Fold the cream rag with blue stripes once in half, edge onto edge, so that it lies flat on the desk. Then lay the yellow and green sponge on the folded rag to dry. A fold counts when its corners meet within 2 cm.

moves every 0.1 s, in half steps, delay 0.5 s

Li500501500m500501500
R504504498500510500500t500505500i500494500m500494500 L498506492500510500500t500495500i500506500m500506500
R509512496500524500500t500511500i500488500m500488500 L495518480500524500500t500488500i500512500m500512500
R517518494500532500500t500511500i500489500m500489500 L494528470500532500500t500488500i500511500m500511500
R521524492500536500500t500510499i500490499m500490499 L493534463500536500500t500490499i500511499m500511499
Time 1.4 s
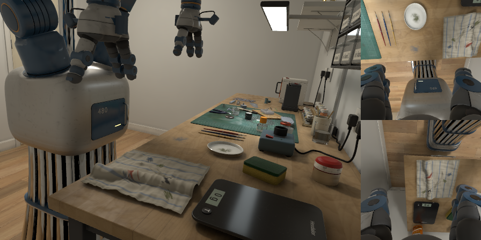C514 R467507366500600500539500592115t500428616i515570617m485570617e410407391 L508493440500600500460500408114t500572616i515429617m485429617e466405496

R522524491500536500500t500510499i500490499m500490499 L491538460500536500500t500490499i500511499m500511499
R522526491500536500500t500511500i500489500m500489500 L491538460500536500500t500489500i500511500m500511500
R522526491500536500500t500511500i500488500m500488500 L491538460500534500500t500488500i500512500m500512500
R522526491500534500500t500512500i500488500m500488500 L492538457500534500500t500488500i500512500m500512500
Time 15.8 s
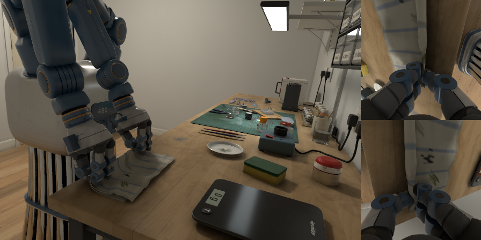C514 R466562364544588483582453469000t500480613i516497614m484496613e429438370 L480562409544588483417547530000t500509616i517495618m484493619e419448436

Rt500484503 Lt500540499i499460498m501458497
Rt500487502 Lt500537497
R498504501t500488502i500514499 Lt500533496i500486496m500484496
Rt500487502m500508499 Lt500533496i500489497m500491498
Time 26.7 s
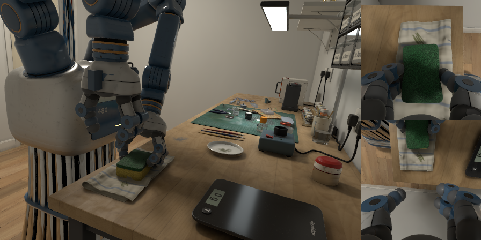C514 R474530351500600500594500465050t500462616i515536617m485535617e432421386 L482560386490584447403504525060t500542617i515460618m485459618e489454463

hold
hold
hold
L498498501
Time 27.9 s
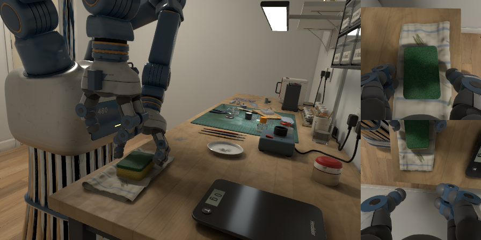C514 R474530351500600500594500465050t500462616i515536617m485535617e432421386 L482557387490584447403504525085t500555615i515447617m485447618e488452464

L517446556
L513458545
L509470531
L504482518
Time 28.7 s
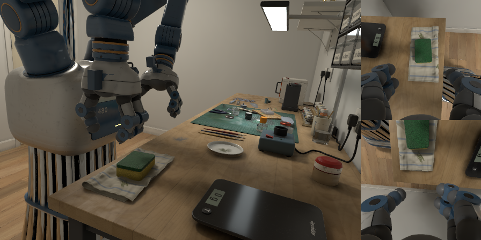C514 R474530351500600500594500465050t500462616i515536617m485535617e432421386 L488530406491584447403505525085t500555615i515447617m485447618e493432490

hold
hold
hold
hold
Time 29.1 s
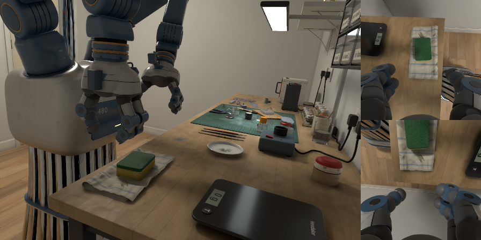C514 R474530351500600500594500465050t500462616i515536617m485535617e432421386 L489529407490584447403505525085t500555615i515447617m485447618e493431493

hold
hold
hold
hold
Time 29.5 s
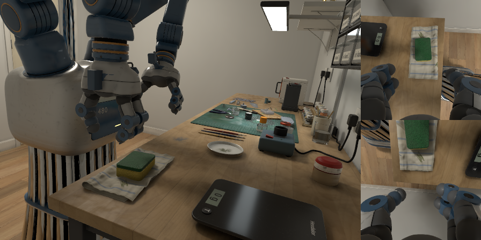C514 R474530351500600500594500465050t500462616i515536617m485535617e432421386 L489529407490584447403504525085t500555615i515447617m485447618e493431493

hold
hold
hold
hold
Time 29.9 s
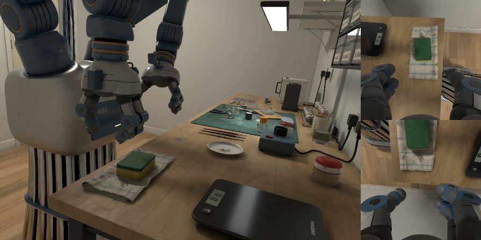C514 R474530351500600500594500465050t500462616i515536617m485535617e432421386 L489529407490584447403504525085t500555615i515447617m485447618e493431493

done
